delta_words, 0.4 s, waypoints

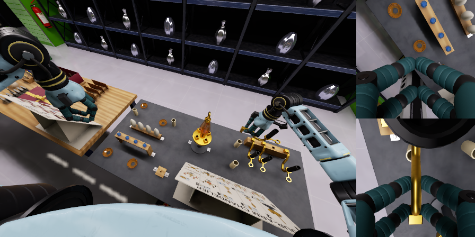R 371 533 328, -11 99 6, -46 0 -89, 4, tips 18 -9 130, 19 11 131, -19 13 131, -19 -13 131. L -322 332 267, 0 100 0, 84 0 55, 0, tips 19 6 130, 19 -7 131, -19 -4 130, -19 9 130. Base. Head 9 53. Camera 732, 0 80 61, 100 0 0

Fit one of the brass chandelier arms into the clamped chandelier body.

R left 105 down 3 away 9 ccw 37 close 4t500519490i500472482m500470482r500530483 L right 0 tipaway 0t500498499i500504498m500504498r500496499 B500500500
